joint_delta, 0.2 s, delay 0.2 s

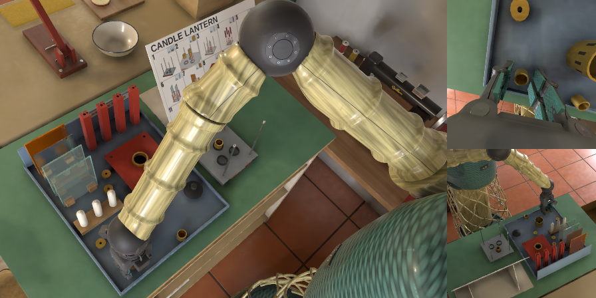R joints 122 -15 41 103 -55 -34 95, 561 222 34, 0 0 -100, -18 -98 0, 40. Torso joints 725. Base. Camera 356 394 1056, 19 -50 -85, -79 -59 17

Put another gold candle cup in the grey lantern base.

R502499498502497507504478 B500500500
